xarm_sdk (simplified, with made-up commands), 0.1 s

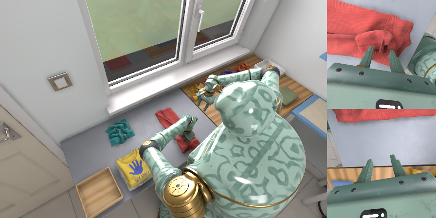R 359 -349 135, 0 17 -99, 100 0 0, 46. L 299 -133 49, -2 -9 -100, -98 18 0, 40. Base. Camera 36 374 1049, 42 -45 -79, -69 -72 5
right.set_servo_cartesian([359.2, -348.7, 135.1, -179.8, -9.9, 89.8])
right.set_gripper_position(354)
left.set_servo_cartesian([299.5, -133.5, 48.8, 179.9, -5.3, -100.2])
left.set_gripper_position(311)
base.move(0.0, 0.0, 0.0)

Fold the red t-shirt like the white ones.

right.set_servo_cartesian([359.2, -348.5, 135.1, -179.8, -9.9, 89.8])
left.set_servo_cartesian([299.8, -134.7, 37.4, 179.9, -5.3, -100.2])
left.set_gripper_position(233)
base.move(0.0, 0.2, 0.0)
